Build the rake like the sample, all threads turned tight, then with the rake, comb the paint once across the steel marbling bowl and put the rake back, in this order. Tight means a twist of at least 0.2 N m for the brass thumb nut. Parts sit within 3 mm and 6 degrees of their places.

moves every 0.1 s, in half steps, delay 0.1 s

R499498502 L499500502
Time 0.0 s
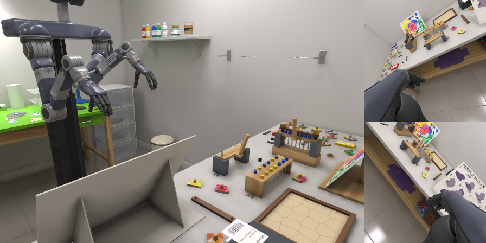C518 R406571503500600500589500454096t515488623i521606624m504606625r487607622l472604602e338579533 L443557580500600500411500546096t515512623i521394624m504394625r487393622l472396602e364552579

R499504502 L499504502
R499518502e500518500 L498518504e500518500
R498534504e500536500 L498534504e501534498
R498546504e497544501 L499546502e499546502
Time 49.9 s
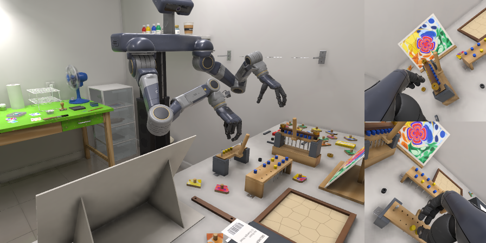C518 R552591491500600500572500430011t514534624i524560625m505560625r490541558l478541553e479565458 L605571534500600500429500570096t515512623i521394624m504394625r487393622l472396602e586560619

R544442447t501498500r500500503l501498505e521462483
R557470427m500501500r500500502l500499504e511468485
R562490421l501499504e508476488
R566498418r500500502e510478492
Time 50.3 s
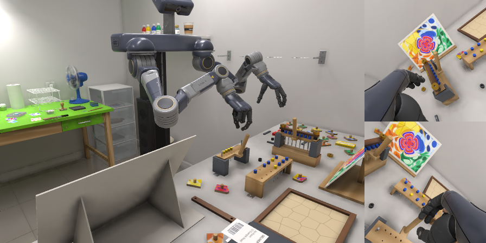C518 R564584477499600500572500430014t515532624i524561625m506561625r490541563l478539558e482558455 L606571534500600500429500570096t515512623i521394624m504394625r487393622l472396602e586560619

R568500419t500500501r500500502e515478496
R567502420r500500502e520478500
R563510423r500500502e523482504
R555536433e520496509
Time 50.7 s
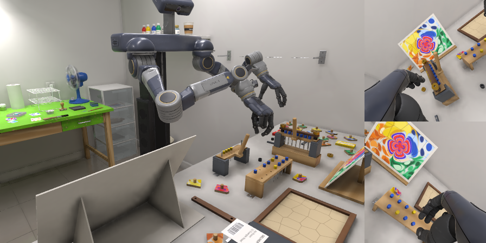C518 R577584462499600500572501430014t515532625i524561625m506562625r490541565l479539559e487553455 L605570534500600500429500570096t515512623i521394624m504394625r487393622l472396602e586560619

R543564445e514510513
R524586467e504526515
R506592487e494536517
R498580499e493534516
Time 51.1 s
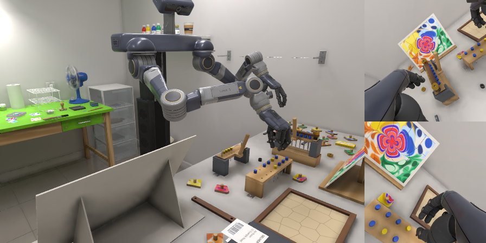C518 R586601452499600500572501430014t515532625i524561625m506562625r490541566l479539559e488557458 L606571534500600500429500570096t515512623i521394624m504394625r487393622l472396602e586560619

R497560501e494524513
R496544500
R497532501
R497518501
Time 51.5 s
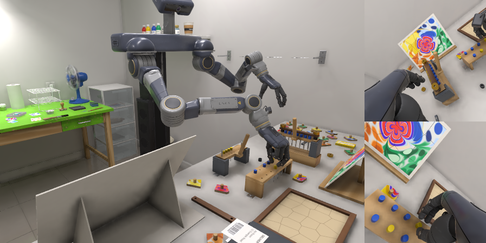C518 R586611452500600500572500430014t515532625i524561625m506562625r490541566l479539559e488562460 L605570534500600500429500570096t515512623i521394624m504394625r487393622l472396602e586560619

hold
hold
hold
Rt500506500i500495500m500495500
hold
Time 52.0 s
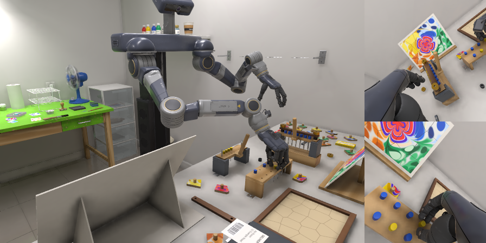C518 R586612452500600500572500430014t515532625i524561625m506561625r490541566l479539559e487562461 L605571534500600500429500570096t515512623i521394624m504394625r487393622l472396602e586560619

Rt500506500i500495500m500495500
Rt500504500i500495500m500495500
Rt500504498i500498499m500499499
Rt501509497i499497498m500498498r500500499l500500499
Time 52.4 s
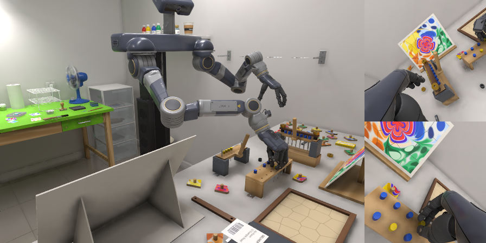C518 R586612452500600500572500430005t515537626i524556626m506556626r490541566l479539559e487562461 L605571534500600500429500570096t515512623i521394624m504394625r487393622l472396602e586560619

Rt501513495i499496498m500496497r500500497l500500497
Rl501500497
R497488501i499495498m500494497r500500497
R497470501i498494498r500500497l501501498
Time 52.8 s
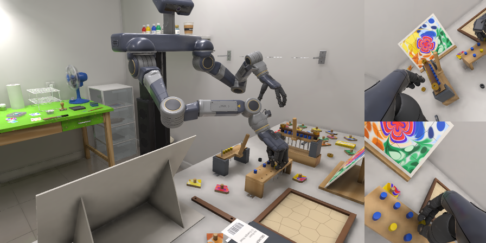C518 R586612452500600500572500430002t516539624i524556625m506557625r490541563l479539557e487562461 L605571534500600500429500570096t515512623i521394624m504394625r487393622l472396602e586560619

R498446499l500500498
R496426498r500500497l500500498
R495410502i499495498l500500498e508462482
R491404509r500501497l500501498e511456481
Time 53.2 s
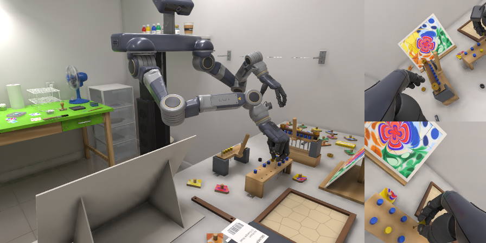C518 R586597452500600500572500430003t516539624i524556625m506557625r490540559l479540554e488556458 L605571534500600500429500570096t515512623i521394624m504394625r487393622l472396602e586560619

R483416528e506468487
R466444555e496490494
R452472577r500501498l500501498e490506498
R446490585e490516502
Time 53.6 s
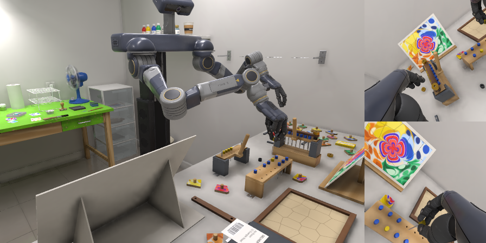C518 R579584463500600499572499430002t516539624i524556625m506557625r490541557l478541552e488553456 L605571534499600500429500570096t515512623i521394624m504394625r487393622l472396602e586560619

R444500589e493520506
R443502586e496522509
R438502584e496520509
R431500579e496520509
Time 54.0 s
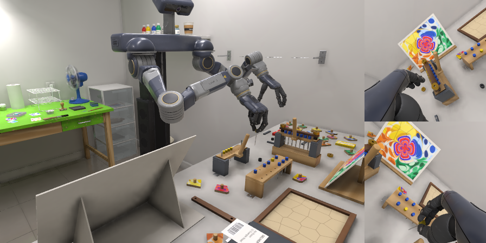C518 R569583479501600499572499430002t516539624i524556625m506557625r490542556l478541551e486558457 L605570534499600500429500570096t515512623i521394624m504394625r487393622l472396602e586560619

R434512569e493524510
R444528556e488530512
R461542537e484528510
R481546518
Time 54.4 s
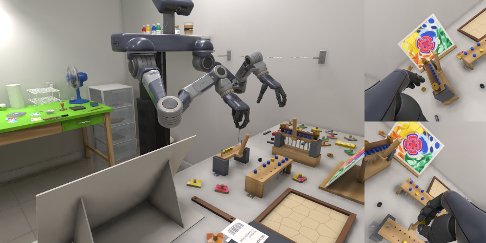C518 R556587493500600499572499431002t516539624i524556625m506557625r490542556l478541551e484563459 L605570534500600500429500570096t515512623i521394624m504394625r487393622l472396602e586560619

R494536504
hold
hold
hold
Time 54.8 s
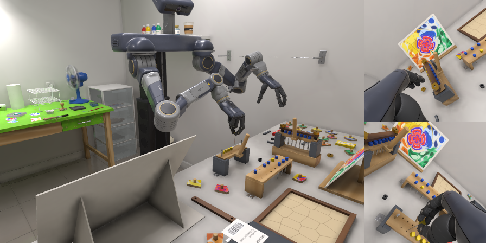C518 R555593494500600500572500430002t516539624i524556625m506557625r490542556l478541551e482566460 L605571534500600500429500570096t515512623i521394624m504394625r487393622l472396602e586560619

R497500503
R496502505
hold
R496504500
R496506500
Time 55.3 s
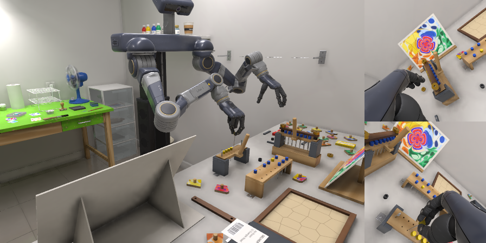C518 R555594494500600500572500430002t516539624i524556625m506557625r490542556l478541551e482566460 L605571534500600500429500570096t515512623i521394624m504394625r487393622l472396602e586560619

R497508501
R498510499
R498510499
hold
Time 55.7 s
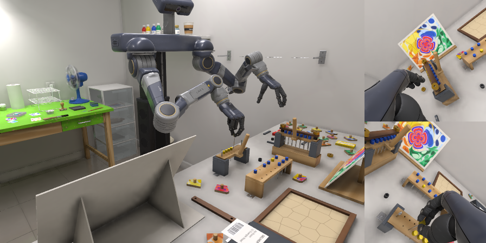C518 R555596494500600500572500430002t516539624i524556625m506557625r490542556l478541551e481567461 L605571534500600500429500570096t515512623i521394624m504394625r487393622l472396602e586560619

hold
hold
R495514502
R493532506
